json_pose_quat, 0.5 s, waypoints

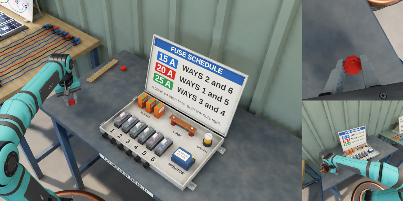R 465 108 57, 0 0 -100, -74 67 0, 29. Camera -330 -598 1032, 67 26 -70, 35 -94 -1
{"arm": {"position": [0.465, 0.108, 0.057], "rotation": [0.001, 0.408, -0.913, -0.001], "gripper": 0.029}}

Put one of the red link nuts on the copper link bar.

{"arm": {"position": [0.494, -0.065, 0.096], "rotation": [-0.001, 0.640, -0.768, 0.001], "gripper": 0.000}}
